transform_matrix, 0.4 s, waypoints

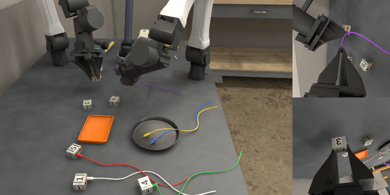R 230 -60 54, 45 19 -87, -6 98 18, 24. L 251 35 109, -13 -89 -44, 2 45 -90, 5. Camera 897 274 464, -80 -17 -57, -21 98 -1
right matrix: -0.893 -0.059 0.446 0.230 0.031 0.981 0.192 -0.060 -0.449 0.185 -0.874 0.054; gripper: 0.024
left matrix: -0.991 0.020 -0.129 0.251 0.124 0.445 -0.887 0.035 0.040 -0.895 -0.444 0.109; gripper: 0.005

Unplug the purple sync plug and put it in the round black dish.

right matrix: -0.876 -0.114 0.468 0.218 -0.083 0.993 0.085 -0.054 -0.475 0.036 -0.879 0.035; gripper: 0.014
left matrix: -0.998 -0.041 -0.054 0.319 0.023 0.547 -0.837 0.080 0.063 -0.836 -0.545 0.107; gripper: 0.000
